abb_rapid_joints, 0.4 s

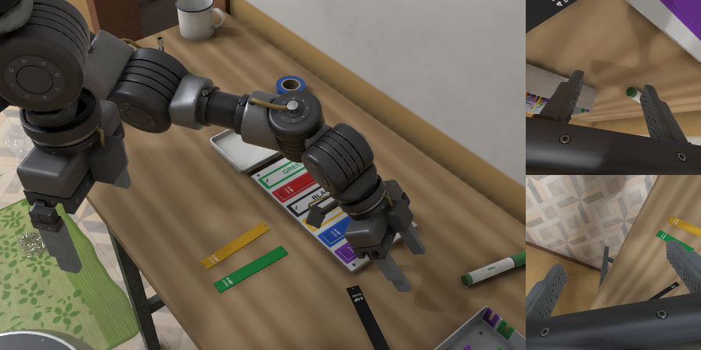R joints 138 -8 -130 103 -35 37 -158, 457 9 274, 0 0 -100, 0 100 0, 110. L joints 54 7 -17 45 -30 -53 30, 813 204 46, 61 -13 -79, 21 98 0, 63. Torso joints 783. Camera 734 -327 746, -18 67 -72, 97 26 0
T_ROB_R: MoveAbsJ [137.6,-7.9,-129.6,102.9,-34.7,36.9,-157.6], vmax, fine, tool0;
T_ROB_R: g_MoveTo 110.0;
T_ROB_L: MoveAbsJ [53.5,6.6,-16.9,44.9,-30.1,-52.5,30.2], vmax, fine, tool0;
T_ROB_L: g_MoveTo 63.3;
Set_torso [782.6];

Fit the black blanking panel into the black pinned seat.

T_ROB_L: MoveAbsJ [50.7,2.4,-15.4,53.0,-34.8,-66.2,36.1], vmax, fine, tool0;
T_ROB_L: g_MoveTo 52.7;
